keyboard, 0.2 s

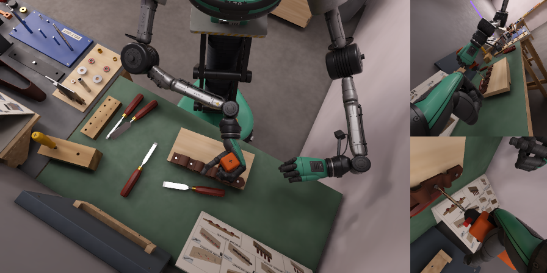R 67 731 108, -60 16 -78, 80 21 -57, 22, tips 18 -7 123, 18 32 98, 5 28 85, -8 25 83, -19 28 89. L 292 804 168, -50 87 -1, 87 50 1, 0, tips 21 -44 81, 18 -48 124, 6 -44 74, -10 -40 66, -22 -39 60. Base. Camera 1732, 3 94 33, 100 -4 0

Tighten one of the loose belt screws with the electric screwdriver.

R> x13
